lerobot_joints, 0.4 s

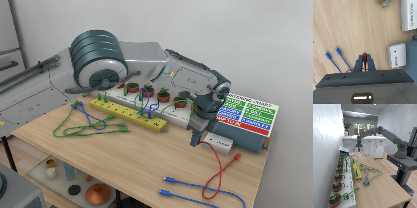R joints 55 57 29 66 -17 65 67, 568 -386 99, 4 15 -99, 99 -12 2, 13. Torso joints 427. Base. Camera -76 -588 625, 75 42 -51, 51 -86 4
{"j1.pos": 54.9, "j2.pos": 57.1, "j3.pos": 29.2, "j4.pos": 65.8, "j5.pos": -17.3, "j6.pos": 65.5, "j7.pos": 67.3, "grip.pos": 12, "t1.pos": 426.7, "forward.pos": 0.0, "left.pos": 0.0, "turn_left.pos": 0.0}

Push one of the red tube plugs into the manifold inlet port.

{"j1.pos": 51.4, "j2.pos": 47.0, "j3.pos": 30.8, "j4.pos": 85.3, "j5.pos": -31.0, "j6.pos": 51.6, "j7.pos": 58.2, "grip.pos": 0, "t1.pos": 426.7, "forward.pos": 0.0, "left.pos": 0.0, "turn_left.pos": 0.0}
